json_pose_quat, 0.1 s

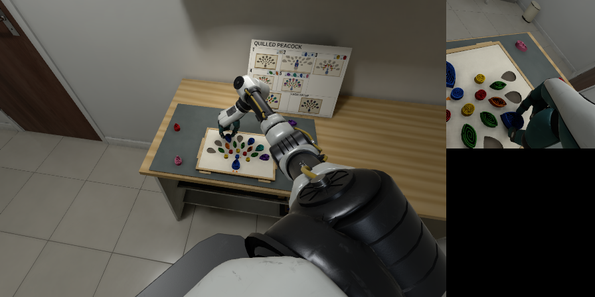R 471 -443 40, 0 0 -100, 44 90 0, 11, tips 15 28 125, 15 65 126, 7 44 68, -10 41 61, -21 40 55. Base. Head -40 52. Camera 56 -54 700, 45 -40 -80, -65 -76 1
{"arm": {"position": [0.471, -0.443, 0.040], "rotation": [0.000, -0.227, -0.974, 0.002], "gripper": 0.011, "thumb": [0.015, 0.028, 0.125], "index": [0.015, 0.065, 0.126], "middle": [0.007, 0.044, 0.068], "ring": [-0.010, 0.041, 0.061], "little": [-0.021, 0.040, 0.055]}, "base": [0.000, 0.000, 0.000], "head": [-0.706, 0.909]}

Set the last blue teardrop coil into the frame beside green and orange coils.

{"arm": {"position": [0.471, -0.443, 0.034], "gripper": 0.000, "thumb": [0.015, 0.034, 0.124], "index": [0.016, 0.059, 0.125], "middle": [0.007, 0.044, 0.069]}}
